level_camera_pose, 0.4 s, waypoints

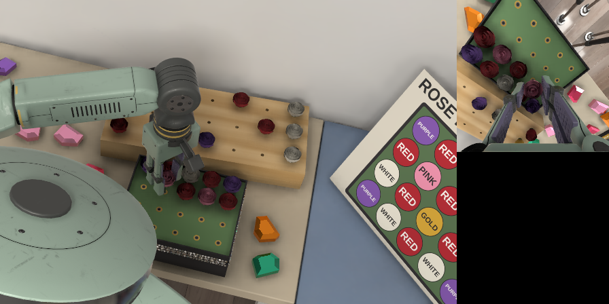R 38 1139 792, 0 100 0, -83 0 -56, 31. Base. Camera 1261, 11 79 60, 99 -13 0
R510785448500600500417500444031 B500500500

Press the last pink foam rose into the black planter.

R510791448500600500418500443023 B499501500
